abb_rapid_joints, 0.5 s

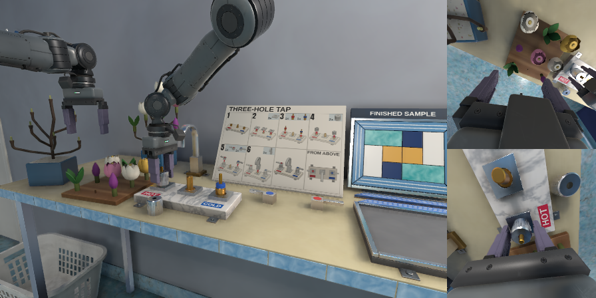R joints 27 13 -62 65 -55 -54 41, 374 -57 61, 0 0 -100, -91 40 0, 47. L joints -6 1 -11 103 -2 -97 13, 389 172 196, 0 0 -100, 0 -100 0, 94. Torso joints 709. Base. Camera -267 -299 275, 98 9 -20, 9 -100 0
T_ROB_R: MoveAbsJ [26.5,12.6,-61.7,64.7,-55.0,-53.7,40.9], vmax, fine, tool0;
T_ROB_R: g_MoveTo 47.4;
T_ROB_L: MoveAbsJ [-6.1,1.0,-11.2,103.3,-2.1,-97.1,13.4], vmax, fine, tool0;
T_ROB_L: g_MoveTo 94.0;
Set_torso [708.6];
Set_base [0.0,0.0,0.0];

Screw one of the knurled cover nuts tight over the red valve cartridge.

T_ROB_R: MoveAbsJ [38.1,13.8,-82.3,64.5,-56.2,-40.1,-2.1], vmax, fine, tool0;
T_ROB_L: MoveAbsJ [-6.1,0.9,-11.2,103.2,-2.1,-97.1,13.4], vmax, fine, tool0;
